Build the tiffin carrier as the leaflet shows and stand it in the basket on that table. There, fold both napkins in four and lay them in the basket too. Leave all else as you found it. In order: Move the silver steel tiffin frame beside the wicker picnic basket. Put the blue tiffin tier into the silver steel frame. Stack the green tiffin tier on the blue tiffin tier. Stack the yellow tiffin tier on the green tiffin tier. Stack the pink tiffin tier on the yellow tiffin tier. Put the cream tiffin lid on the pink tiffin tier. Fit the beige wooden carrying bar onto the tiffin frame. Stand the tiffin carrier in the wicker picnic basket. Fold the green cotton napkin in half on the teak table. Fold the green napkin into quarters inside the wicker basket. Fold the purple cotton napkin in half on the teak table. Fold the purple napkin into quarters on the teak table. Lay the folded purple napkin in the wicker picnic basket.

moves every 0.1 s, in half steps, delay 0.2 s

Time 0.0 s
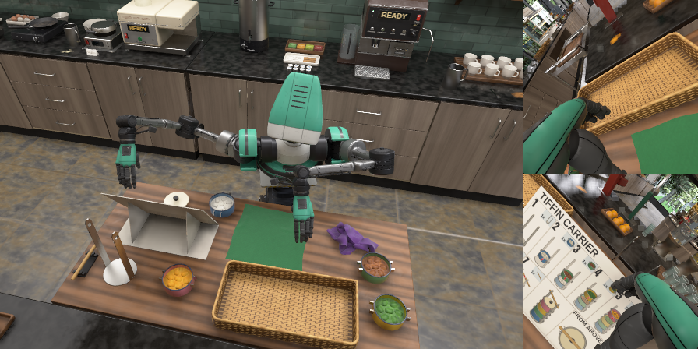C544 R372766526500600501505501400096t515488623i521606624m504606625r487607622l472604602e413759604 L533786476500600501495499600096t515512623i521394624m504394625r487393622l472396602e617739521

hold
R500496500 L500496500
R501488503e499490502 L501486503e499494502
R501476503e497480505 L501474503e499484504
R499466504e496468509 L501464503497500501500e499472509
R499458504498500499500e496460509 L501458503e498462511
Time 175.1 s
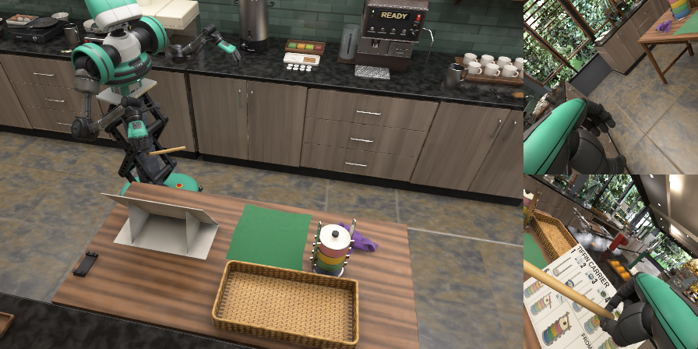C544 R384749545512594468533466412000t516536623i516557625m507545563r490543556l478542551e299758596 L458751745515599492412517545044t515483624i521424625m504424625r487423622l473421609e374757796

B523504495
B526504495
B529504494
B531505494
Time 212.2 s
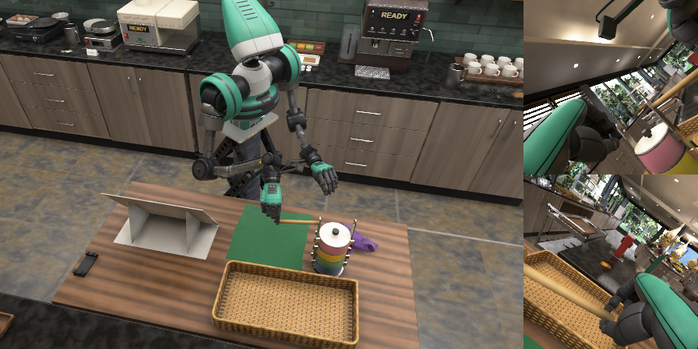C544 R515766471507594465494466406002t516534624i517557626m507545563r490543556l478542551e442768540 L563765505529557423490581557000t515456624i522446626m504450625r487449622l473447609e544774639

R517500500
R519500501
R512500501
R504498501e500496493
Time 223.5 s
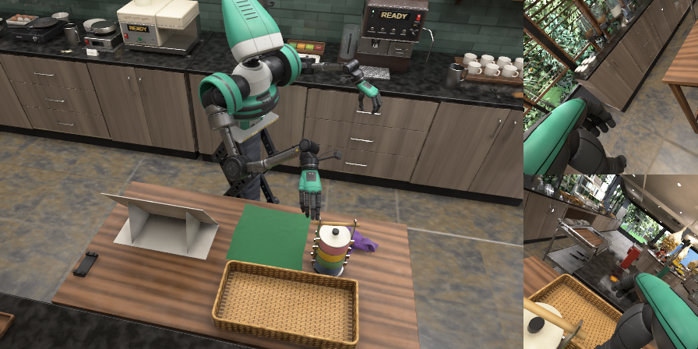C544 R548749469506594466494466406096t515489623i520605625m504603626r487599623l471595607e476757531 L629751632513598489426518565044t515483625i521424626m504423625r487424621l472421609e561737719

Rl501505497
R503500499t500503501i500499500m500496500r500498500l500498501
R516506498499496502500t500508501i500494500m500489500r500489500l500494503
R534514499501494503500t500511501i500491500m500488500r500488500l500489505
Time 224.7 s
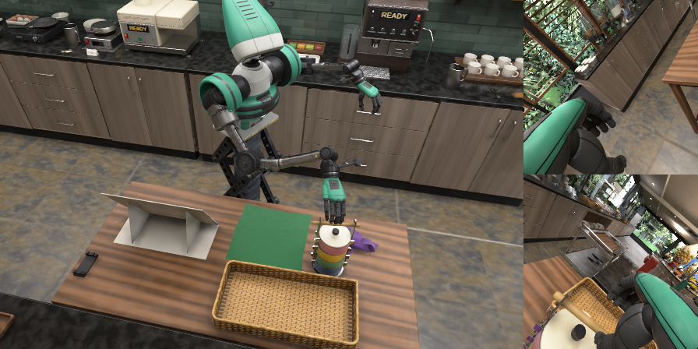C544 R570757468503595469509469405044t515517624i521577625m504575625r488576622l472578610e489749531 L629751632513598489426518565044t515483625i521424626m504423625r487424621l472421609e561737719

Rt500502500i500498500
Rt501512498i500493499m500496499
R498504499t500502500i500498500m500499500
R498516496t500499500i501500500
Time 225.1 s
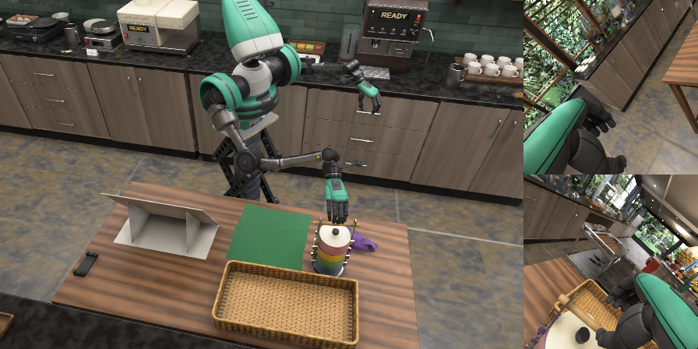C544 R571757468503595469510469405036t515522624i521573625m504573625r488574622l472576610e489748531 L629751632513598489426518565044t515483625i521424626m504423625r487424621l472421609e561737719

R495530494m500502501
R496538495i500502500m500501500
R498540499
R500540500t500499500
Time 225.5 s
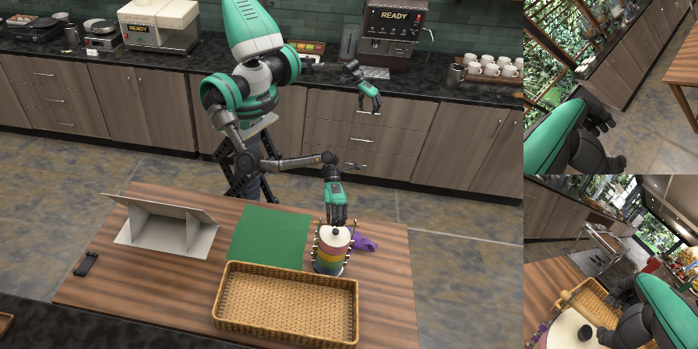C544 R570762467503595469510469405037t515521624i521573625m504573626r488574622l472576610e488750531 L629751632513598489426518565044t515483625i521424626m504423625r487424621l472421609e561737719

R500534500
R500520500
hold
hold
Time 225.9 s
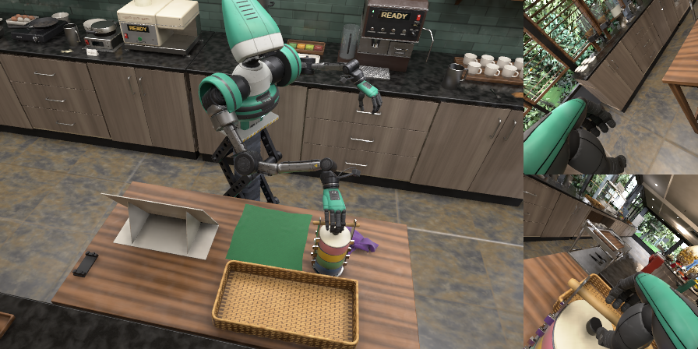C544 R570769467503595469510469405038t515520624i521573625m504573625r488574622l472576610e487752533 L629751632513598489426518565044t515483625i521424626m504423625r487424621l472421609e561737719

hold
Rt500504500i500496500m500495500r500495500l500497500
hold
Rt500504500i500496500m500495500r500495500l500497500
Rt500503500i500496500m500495500r500495500l500496500
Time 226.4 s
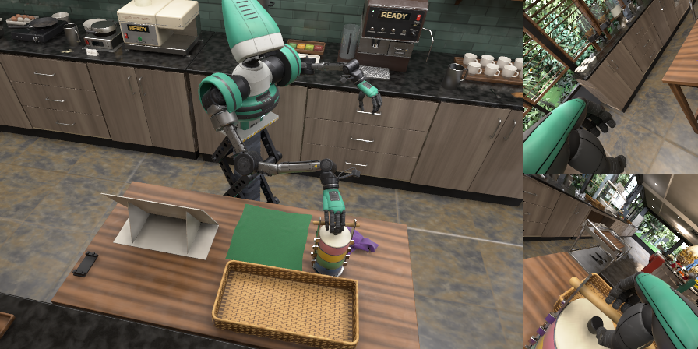C544 R570769467503595469510469405032t515523624i521571625m504569625r488571622l472574610e487752533 L629751632513598489426518565044t515483625i521424626m504423625r487424621l472421609e561737719

Rt500503500i500496500m500495500r500495500l500496500
Rt500503500i500496500m500495500r500495500l500496500
Rt500503500i500495500m500495500r500495500l500495500
Rt500504500i500495500m500495500r500495500l500495500
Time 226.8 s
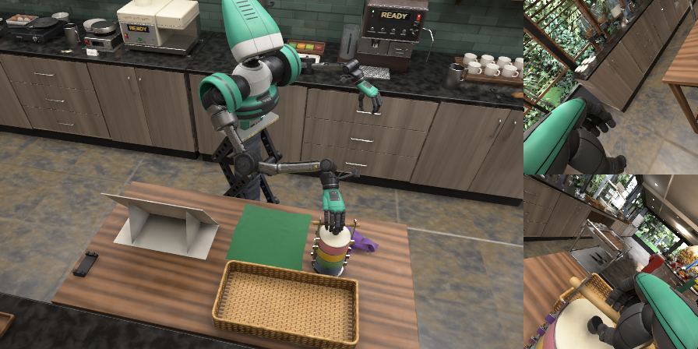C544 R570769467503595469510469405023t515526624i521566625m504564625r488565622l472570610e487752533 L629751632513598489426518565044t515483625i521424626m504423625r487424621l472421609e561737719

Rt500504500i500495500m500495500r500494500l500494500
Rt500504500i500495500m500495500r500494500l500494500
Rt500504500i500495500m500495500r500494500l500494500
Rt500504500i500495500m500495500r500494500l500494500
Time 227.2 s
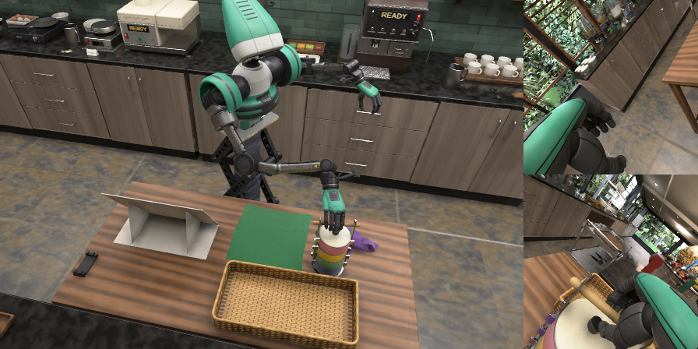C544 R570769467503595469510469405013t515531624i521560625m504558625r488558622l472563610e487752533 L629751632513598489426518565044t515483625i521424626m504423625r487424621l472421609e561737719

Rt500504500i500495500m500495500r500495500l501493499
Rt499504500i500495500m500496500l501494499
Rt499504500i500495500
Rt500504500l500498500
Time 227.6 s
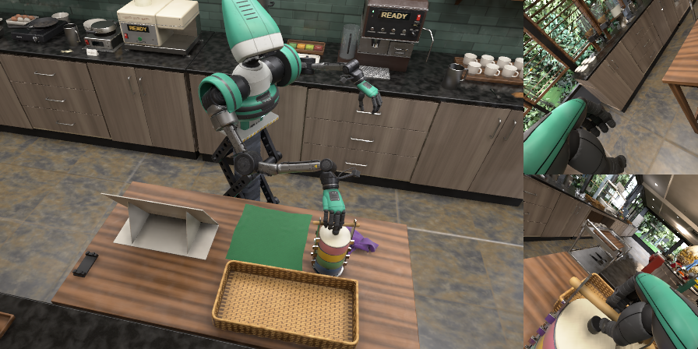C544 R570769467503595469510469405002t515535624i521554626m504552625r488552622l473555609e487752533 L629751632513598489426518565044t515483625i521424626m504423625r487424621l472421609e561737719

Rt501506498i500495498m500498499r500497500l500497500
Rt503521491i499487494m500494497r500496500l500496500
Rt505535482i498480490m501491495
Rt505536479i498479489m501491495
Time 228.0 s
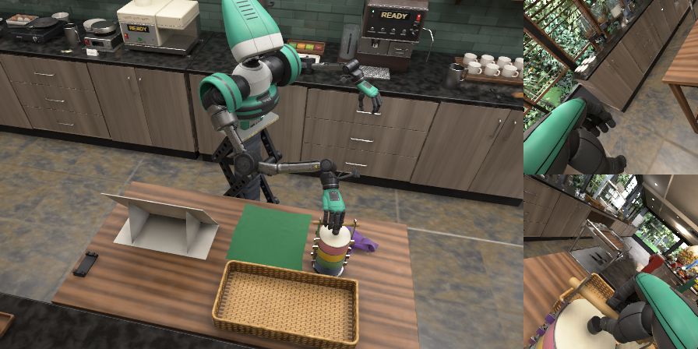C544 R570769467503595469510469405000t516539624i521552625m504548624r487549622l472551609e487752533 L629751632513598489426518565044t515483625i521424626m504423625r487424621l472421609e561737719

Rt504534481i498479489l502497499
R500492500
R503480499i498478489
R504462501
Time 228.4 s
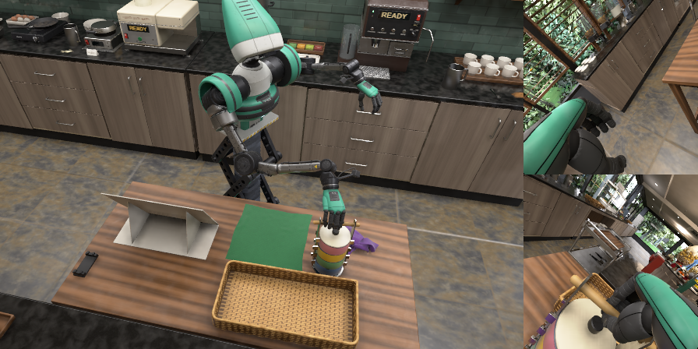C544 R570769467503595469510469405000t516542623i521551625m505545622r488547622l472551610e487752533 L629751632513598489426518565044t515483625i521424626m504423625r487424621l472421609e561737719

R504438501
R501416503
R498396506l502497499
R484400499500498500500t503533481
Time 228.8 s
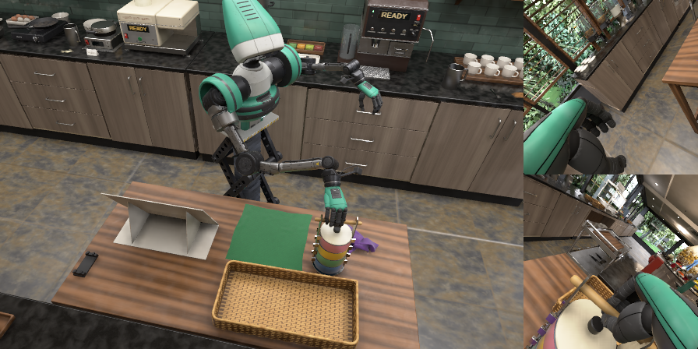C544 R571761466503595470510469405000t516541623i520552625m505545623r488547622l472551609e489750532 L629751631513598489426517565044t515483625i521424626m504423625r487424621l472421609e561737719

R461416486500494500500e478484473
R431450470500492500500e446504468
R409470460500488500500l503497498e424518470
R398482455500486500500e412522474
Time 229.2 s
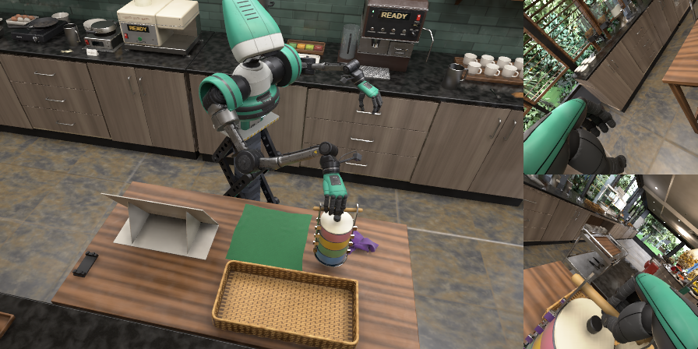C544 R564747463504595469513469406000t516541623i520552625m505545623r488547622l472550609e485747527 L629751631513598489426517565044t515483625i521424626m504423625r487424621l472421609e561737719

R393486454500486500500e408518479
R395484455501486498500l502498499e409512481
R399484456501486498500l501499499e411506485
R399484456500486500500t503533482e413502489
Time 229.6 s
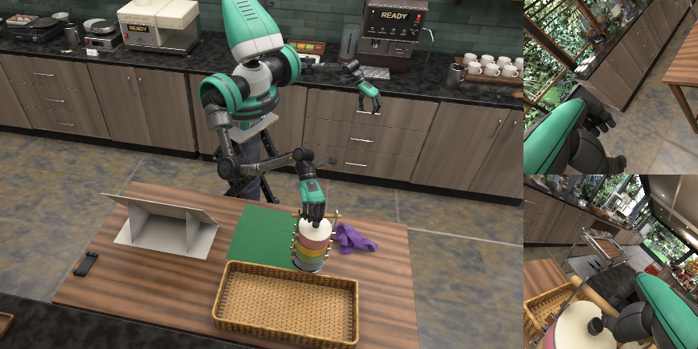C544 R543746453508595470523469408000t516541623i520552625m505544622r488547622l473550609e466751522 L629751631513598489426518565044t515483625i521424626m504423625r487424621l472421609e561737719

R398486457500486500500e414498495
R398484457500486500500e416494499
R397484459500488500500e421490499
R396484458500488500500
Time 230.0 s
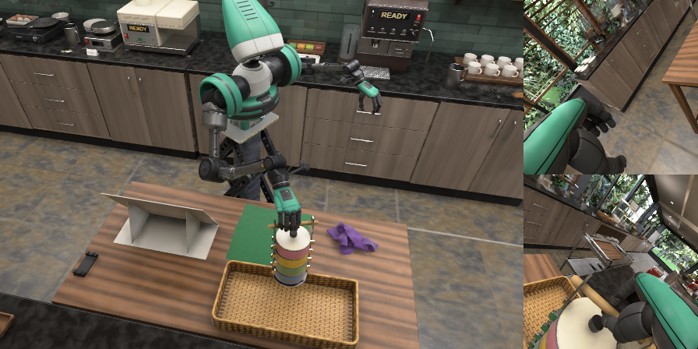C544 R522746443511595471533469411000t516541623i520552625m505544622r488547622l473551609e448751521 L629751631513598489426517565044t515483625i521424626m504423625r487424621l472421609e561737719

R397484456500486500500
R401484457498486499500
R404484459498488499500
R417486465500490500500
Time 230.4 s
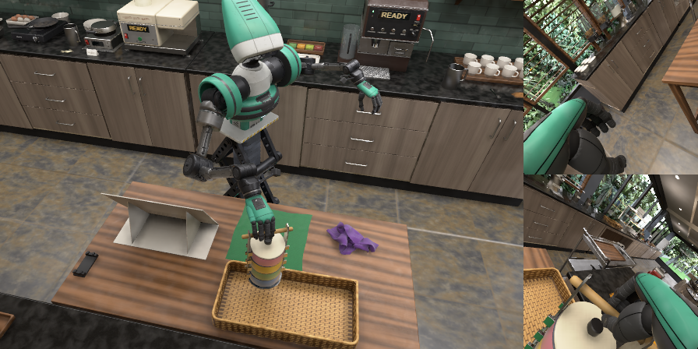C544 R501745434513595472542469414000t516541623i520551625m505544622r488547622l473551608e434749522 L629751631513598489426517565044t515483625i521424626m504423625r487424621l472421609e561737719

R436484476500492500500
R460484487500494500500
Rt502533482
R497486505
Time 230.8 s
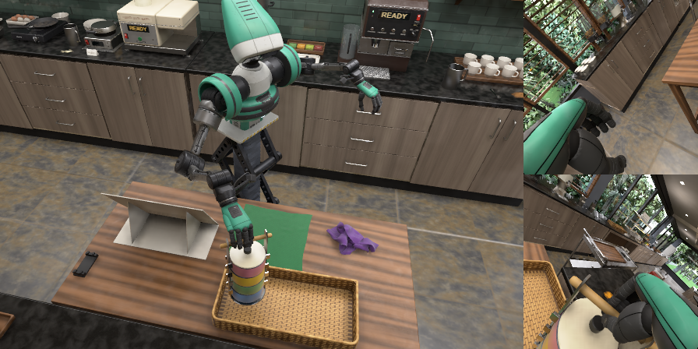C544 R488745427515595474547470417000t516541623i520552625m505544622r488547622l473551608e429747523 L629751631513598489426517565044t515483625i521424626m504423625r487424621l472421609e561737719

hold
hold
hold
hold
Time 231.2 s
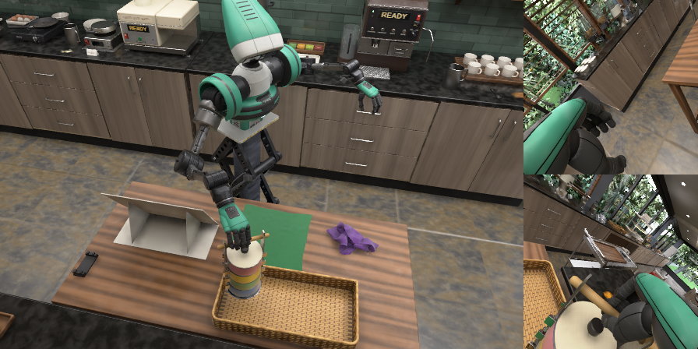C544 R488745427515595474547470417000t516541623i520551625m505544622r488547622l473551609e428747523 L629751631513598489426517565044t515483625i521424626m504423625r487424621l472421609e561737719

R498486506
R499486509
hold
R500486507
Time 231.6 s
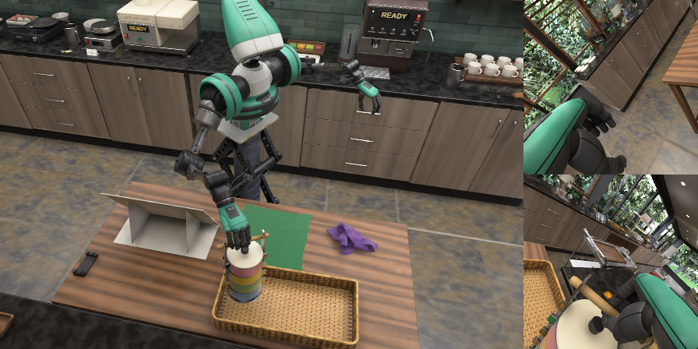C544 R487745427515595474547470417000t516541623i520551625m505544622r488547622l473551608e428747523 L629751631513598489426517565044t515483625i521424626m504423625r487424621l472421609e561737719

hold
hold
hold
hold
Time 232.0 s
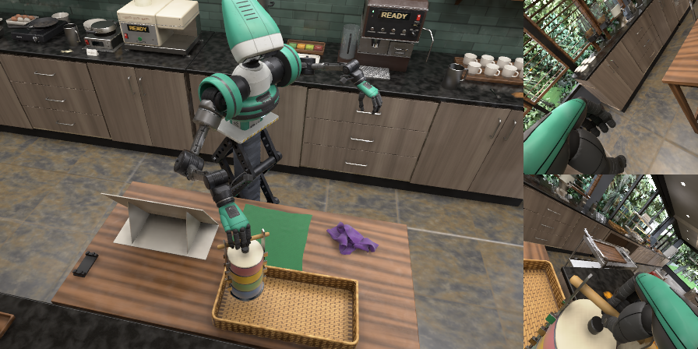C544 R488745428515595474547470417000t516541623i520551625m505544622r488547622l473551609e428747523 L629751631513598489426517565044t515483625i521424626m504423625r487424621l472421609e561737719

hold
hold
hold
R499490504t502532483l500498499
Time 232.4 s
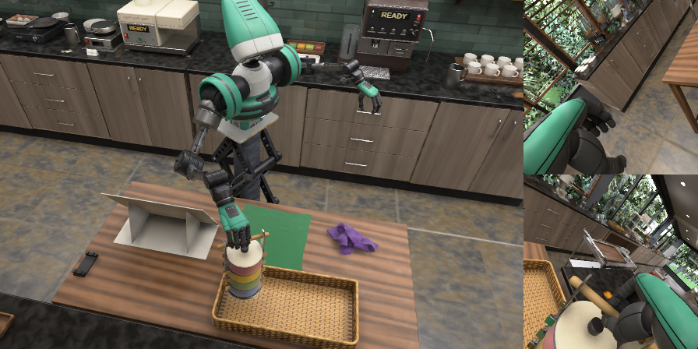C544 R487745428515595474547470417000t516541623i520551625m505544622r488547622l473551609e428747523 L629751631513598489426517565044t515483625i521424626m504423625r487424621l472421609e561737719

R498508506
R498528506
R498546506
R498552506
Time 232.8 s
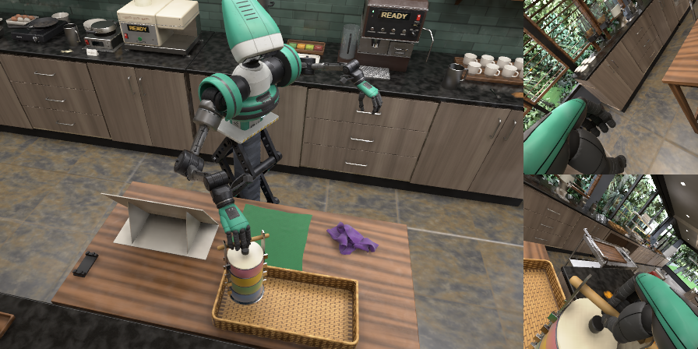C544 R488749428515595474547470417000t516541623i520551625m505544622r488547622l472551608e428748524 L629751631513598489426517565044t515483625i521424626m504423625r487424621l472421609e561737719

R498552506
R498546506
R499530504
R499518504
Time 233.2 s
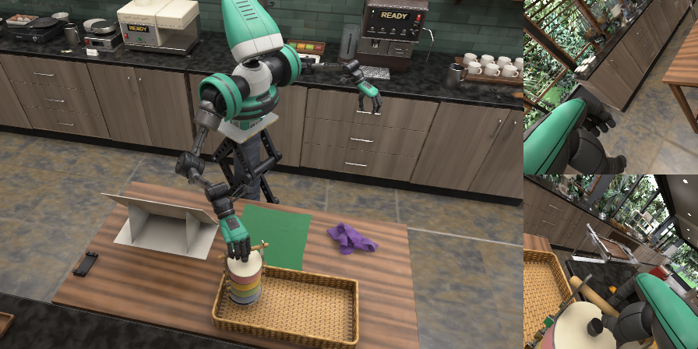C544 R487761428515595474547469417000t516541623i520551625m505544622r488547622l472551608e428753528 L629751631513598489426517565044t515483625i521424626m504423625r487424621l472421609e561737719

R499508504
R498506506
R500498507
hold
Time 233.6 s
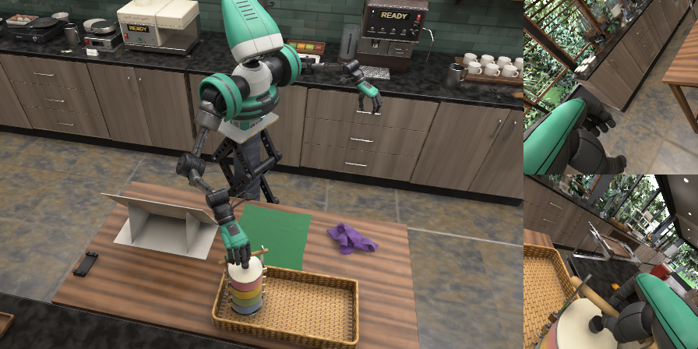C544 R487767427515595474547470417000t516541623i520551625m505544622r488547622l472551608e428755530 L629751631513598489426517565044t515483625i521424626m504423625r487424621l472421609e561737719

hold
Rt501532483l502497499
hold
R498488503
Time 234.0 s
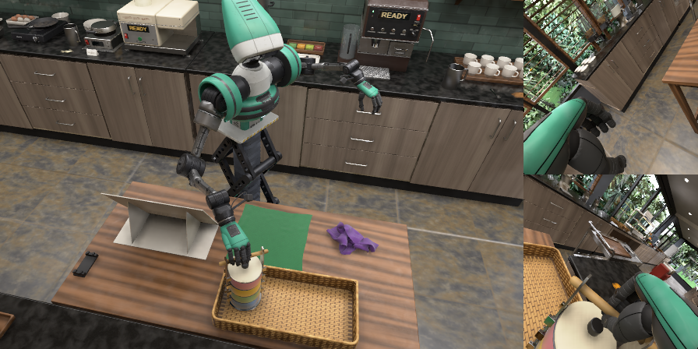C544 R488767428515595474547469417000t516541623i520551625m505544622r488547622l472551608e428755530 L629751631513598489426517565044t515483625i521424626m504423625r487424621l472421609e561737719

R498492503
R499496504
R501498506
R500500507
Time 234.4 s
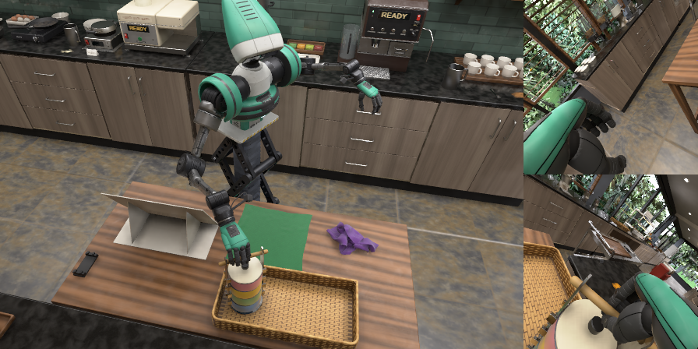C544 R487768427515595473547469417000t515541623i520551625m505544622r488547622l473551608e428756530 L629751631513598489426517565044t515483625i521424626m504423625r487424621l472421609e561737719

R498504506
R499508504
R501490503500500500500i498477489m500494497l501497499
R499488504t501531484
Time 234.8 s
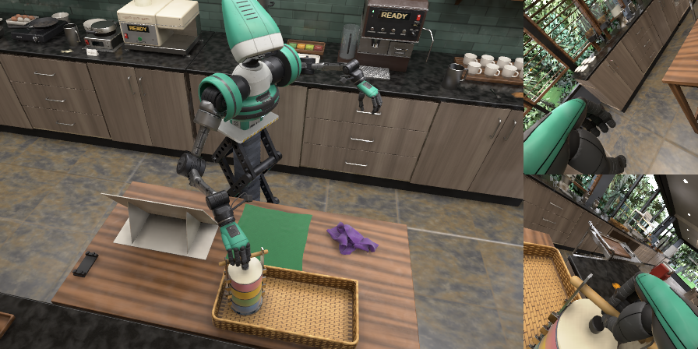C544 R487768428516595473547469418000t515542623i520551625m505544622r488547622l473551609e428756531 L629751631513598489426518565044t515483625i521424626m504423625r487424621l472421609e561737719

hold
Rt500532483
Rt500533482i497478488
hold
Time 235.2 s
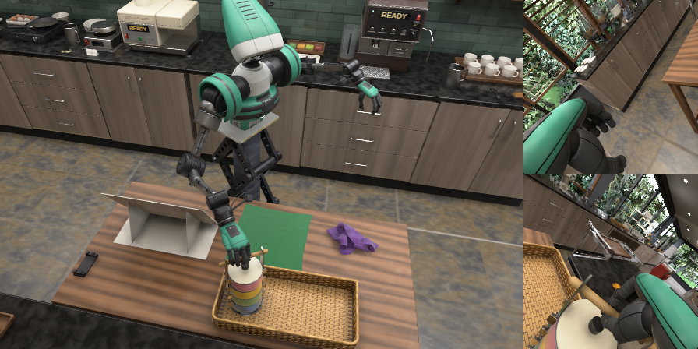C544 R487768428516595473547469417000t516540623i522551625m506544623r488547622l473551609e428756530 L629751631513598489426517565044t515483625i521424626m504423625r487424621l472421609e561737719

hold
R499488504i497480489
hold
hold
hold
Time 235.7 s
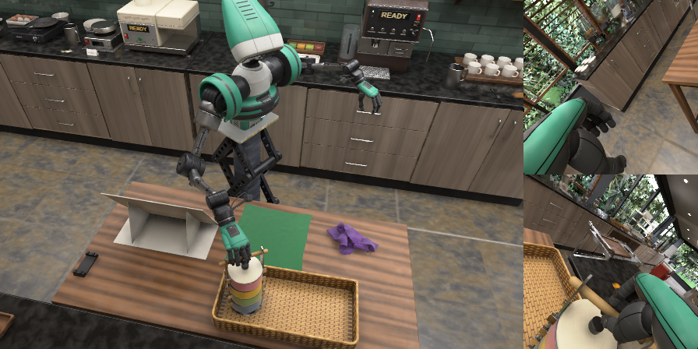C544 R487768428516595473547469417000t516540623i522550625m506544623r488547622l473551609e428756531 L629751631513598489426517565044t515483625i521424626m504423625r487424621l472421609e561737719

hold
hold
hold
Rt500532482i497480490m499495496l502496499
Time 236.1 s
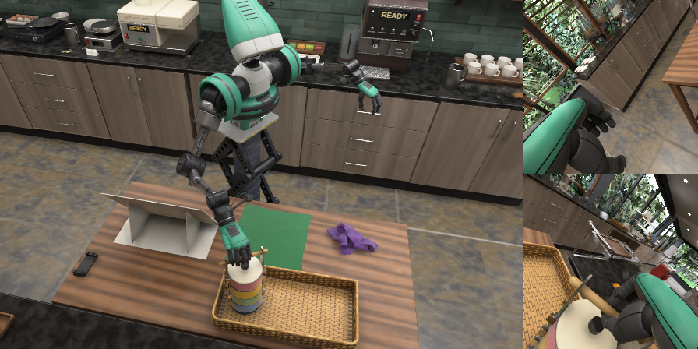C544 R487768428516595473547469417000t516540623i522550625m506544623r488547622l473551609e428756531 L629751631513598489426517565044t515483625i521424626m504423625r487424621l472421609e561737719

Rt500531482m498496496
R499494504t500526487i498484493m498497498l502497499
Rt500509496i499494498m499500500l500499499
Rt501498500i501500500m502502502l500501500
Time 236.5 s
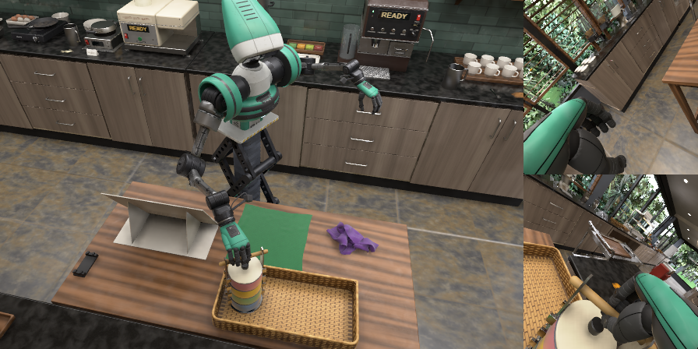C544 R488768428516595473547469418000t515540623i521551625m504543622r488547622l473550609e428756531 L629751631513598489426517565044t515483625i521424626m504423625r487424621l472421609e561737719

Rt501498500i502500499m502503501r500502500l500502500
Rt501498500i501501500m502503501r500503500
Ri501502500m501503500r500504500l500504500
Rt500497500i501506500m501506500r500507500l499508500
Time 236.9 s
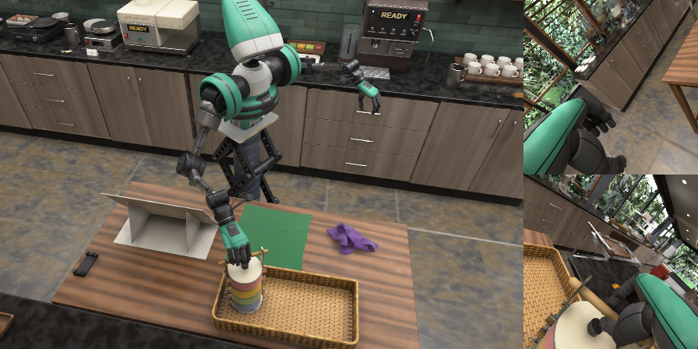C544 R487767428516595473547468418000t516535624i522552625m505547624r488549622l473552609e428756531 L629751631513598489426518565044t515483625i521424626m504423625r487424621l472421609e561737719

Rt499490500i500514499m501517501r500512500l500512500
Rt498483500i499519499m501524501r500516500l500518501
Ri499515500m499520501r500518500
Rt499493501i499508501m498511501l500511500
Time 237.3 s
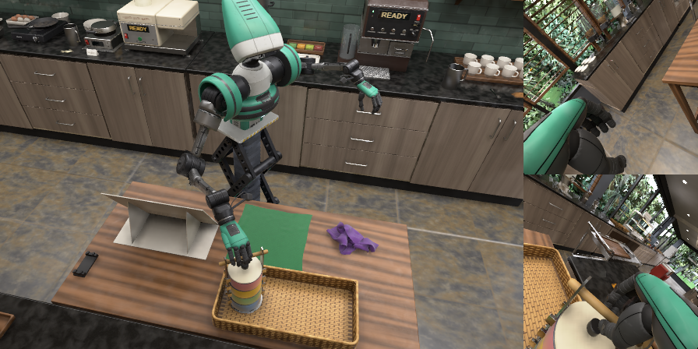C544 R487767428516595473547468418023t516526624i522565624m507563625r488561622l472564609e428756531 L629751632513598489426518565044t515483625i521424626m504423625r487424621l472421609e561737719

Rt500500501r500507500
Rm498501500
Rm499500500
hold
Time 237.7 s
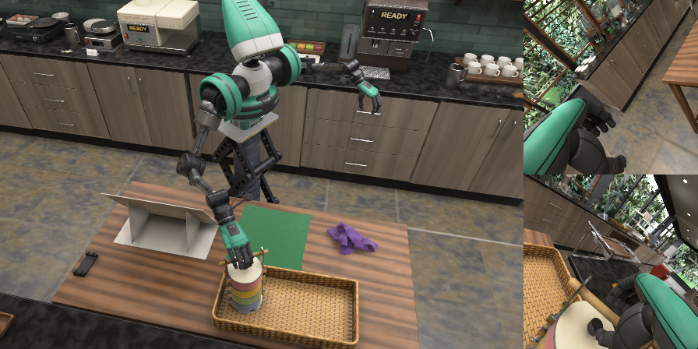C544 R487767428516595473547469418038t515520625i521573625m504573625r488573622l472575609e428756531 L629751632513598489426518565044t515483625i521424626m504423625r487424621l472421609e561737719

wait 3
R499502497
hold
R501502498
hold
hold
